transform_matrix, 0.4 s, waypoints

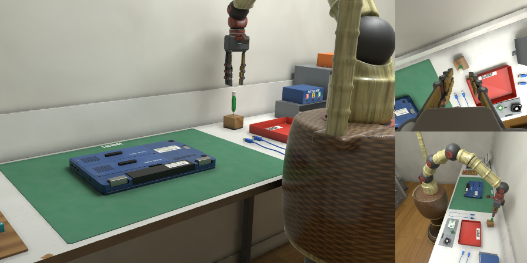R 712 -222 199, 0 0 -100, -30 -95 0, 42. Base. Camera -498 965 448, 74 -61 -27, -63 -78 2
matrix: 0.954 -0.298 -0.004 0.712 -0.298 -0.954 0.000 -0.222 -0.004 0.001 -1.000 0.199; gripper: 0.042
base: 0.000 0.000 0.000

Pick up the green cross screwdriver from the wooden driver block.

matrix: 0.924 -0.381 -0.028 0.711 -0.381 -0.925 0.010 -0.222 -0.030 0.002 -1.000 0.102
